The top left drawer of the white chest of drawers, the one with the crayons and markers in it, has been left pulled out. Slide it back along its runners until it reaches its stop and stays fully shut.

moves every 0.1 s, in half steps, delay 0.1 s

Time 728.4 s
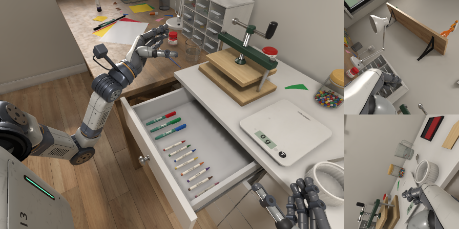C548 R549577279483482597593531522096t515488623i521606624m504606625r487607622l472604602e494620189 L497563379596484523526519405096t515512623i521394624m504394625r487393622l472396602e424633329

hold
L494510499503502504500
L481524497509506509500
L466540496515512515500
L454554494520516517500
L447560489523518521500
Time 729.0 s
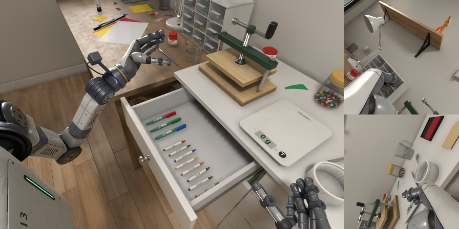C548 R549577279483482597593531522096t515488623i521606624m504606625r487607622l472604602e494620189 L491569378598490516518528406096t515512623i521394624m504394625r487393622l472396602e412634330

L445560485524518524500
L442558481524518524500
L438558477523518525500
L437556470522516527500
L437554465520516526500
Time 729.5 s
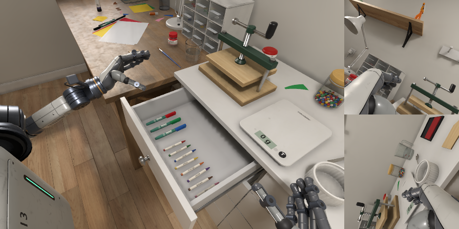C548 R549577279483482597593531522096t515488623i521606624m504606625r487607622l472604602e494620189 L476586372599511500494550414096t515512623i521394624m504394625r487393622l472396602e373621325

L433554461520516526500
L430552457520516526500
L439542457519514524500e457434439
L453532464516510517500e484480435
L464530470511508514500e498506438
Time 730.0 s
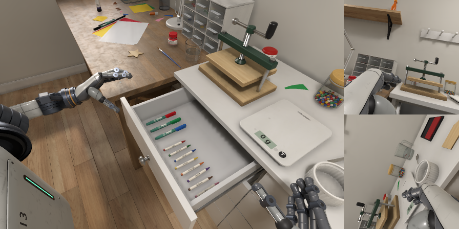C548 R549577279483482597593531522096t515488623i521606624m504606625r487607622l472604602e494620189 L458599361594534491470562427096t515512623i521394624m504394625r487393622l472396602e353598312

L466528471509508514500e503510441
L461532462511510517500e509510430
L451546447516514522500e519512411
L453560438518516527500e524510411
L468572436518516530500e524508427
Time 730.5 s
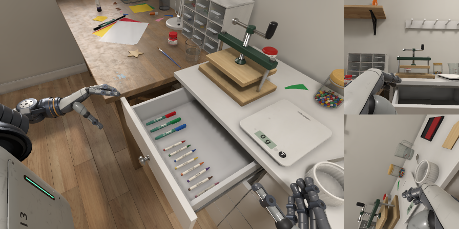C548 R549577279483482597593531522096t515488623i521606624m504606625r487607622l472604602e494620189 L447610350585551487453563438096t515512623i521394624m504394625r487393622l472396602e355600292

L492580442517518529500e521512455
L518584453515518528500e512512490
L529578466511516526500e498508517
L530558477510512521500
L523534487504506513500
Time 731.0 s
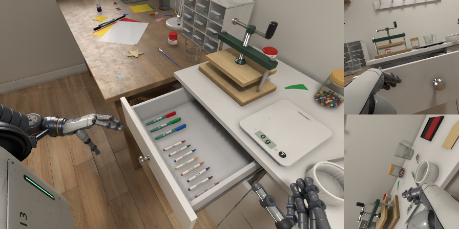C548 R549577279483482597593531522096t515488623i521606624m504606625r487607622l472604602e494620189 L448632337568572484430556455096t515512623i521394624m504394625r487393622l472396602e359603283

L509512496502502505500
hold
hold
L500500500
L509500505
L521500511
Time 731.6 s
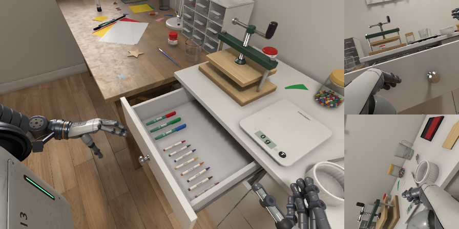C548 R549577279483482597593531522096t515488623i521606624m504606625r487607622l472604602e494620189 L449635336564575484427554457096t515512623i521394624m504394625r487393622l472396602e358603286

L533500519e504526536
L537500524503498499500e514536534
L546500528e518540543
L559502535503496499500e520540566
L571504541r499494499e527542584
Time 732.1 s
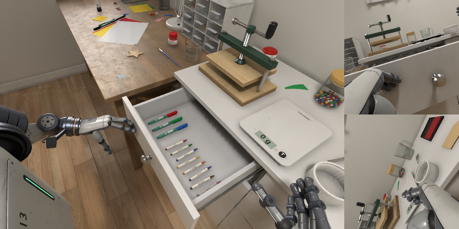C548 R549577279483482597593531522096t515488623i521606624m504606625r487607622l472604602e494620189 L458635341565575486428554457096t515512623i521394624m504395625r488398623l472396602e360610295

L576502544501496498500r498493498e540548584
L579502548501496498500
L579502548501496498500r498493498e575562550
L580502550501494498500r498492498e602572521
L581502549502494496500e620572503
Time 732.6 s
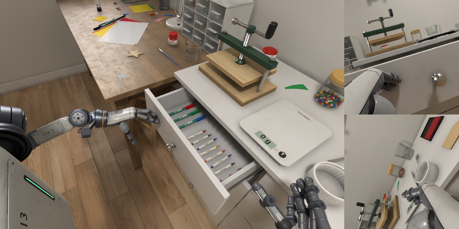C548 R549577279483482597593531522096t515488623i521606624m504606625r487607622l472604602e494620189 L478635352567574488430556455096t515512623i521394624m504394625r488396622l472396602e373624314

L577500547502496496500r498492498e623560501
L574498545502496496500r498492498e612540506
L566498538e586520517
L553498532r498492497
L541500526501498498500
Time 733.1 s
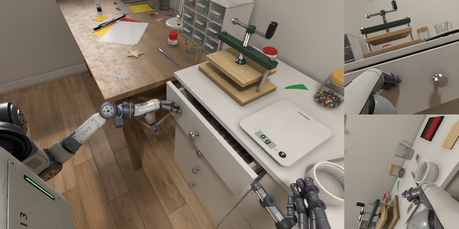C548 R549577279483482597593531522096t515488623i521606624m504606625r487607622l472604602e494620189 L499636364569572491433558453096t515512623i521394624m504394625r487393622l472396602e402637317

L532500521
L529500517501498498500
L528500516r499496499
L520500513500498500500r500497499
L509502505r501503501
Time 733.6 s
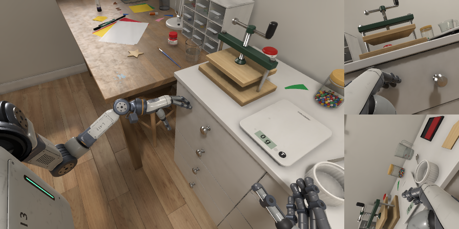C548 R549577279483482597593531522096t515488623i521606624m504606625r487607622l472604602e494620189 L508636370570571492435559452096t515512623i521394624m504394625r486388620l472396602e411637321

hold
Lr500499500
hold
L493502492
L476498481r499498500
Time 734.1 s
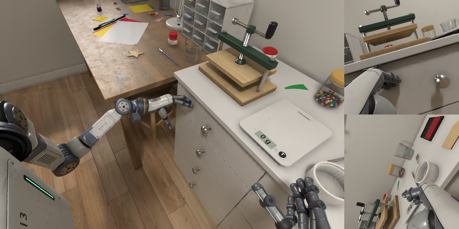C548 R549577279483482597593531522096t515488623i521606624m504606625r487607622l472604602e494620189 L509635371570571493436559452096t515512623i521394624m504394625r488394621l472396602e412637321

L453490469r499500500
L433488459r500501500e435498464
L424486452e424494456
L422484451r500501500e424488452
L431486455
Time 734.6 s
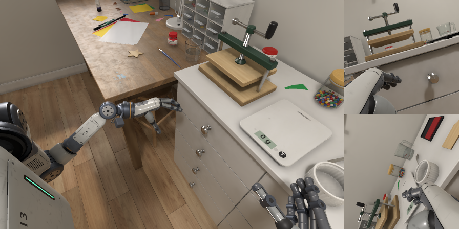C548 R549577279483482597593531522096t515488623i521606624m504606625r487607622l472604602e494620189 L495633362570571493435559452096t515512623i521394624m504394625r487393621l472396602e400637313

L449490467
L470494480
L487498491
hold
hold
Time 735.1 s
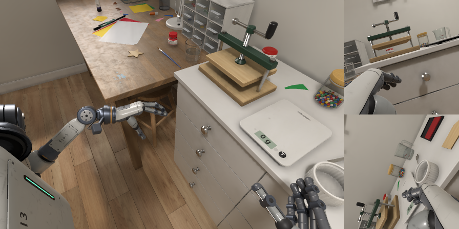C548 R549577279483482597593531522096t515488623i521606624m504606625r487607622l472604602e494620189 L484631355570571493435559452096t515512623i521394624m504394625r487393621l472396602e389634305

hold
hold
hold
hold
hold
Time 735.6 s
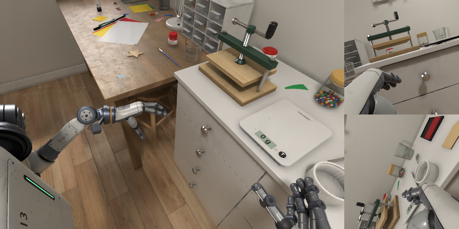C548 R549577279483482597593531522096t515488623i521606624m504606625r487607622l472604602e494620189 L484631355570571492435558452096t515512623i521394624m504394625r487393621l472396602e389634305

hold
hold
hold
hold
hold
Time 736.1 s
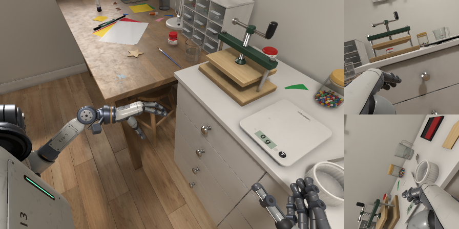C548 R549577279483482597593531522096t515488623i521606624m504606625r487607622l472604602e494620189 L484631355570571492435558452096t515512623i521394624m504394625r487393621l472396602e389634305

done
